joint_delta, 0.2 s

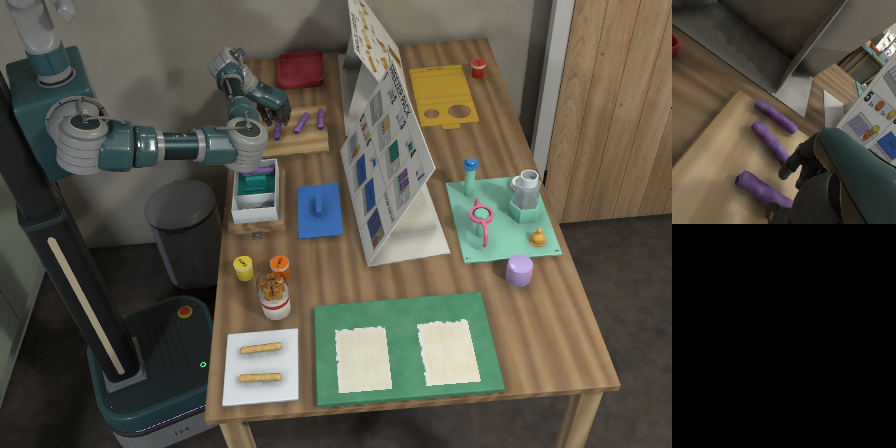R joints 69 4 -84 89 32 -104 103, 537 120 847, 0 1 -100, 91 -42 0, 15, tips 15 25 124, 15 68 125, 6 43 74, -10 40 66, -21 39 60. Torso joints 651. Base. Camera 161 -1414 1995, 22 67 -71, 92 -39 -8

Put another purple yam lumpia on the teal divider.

R484505487492484529492493t500505500i500495500m500500500r500500500l499500499 B500500500
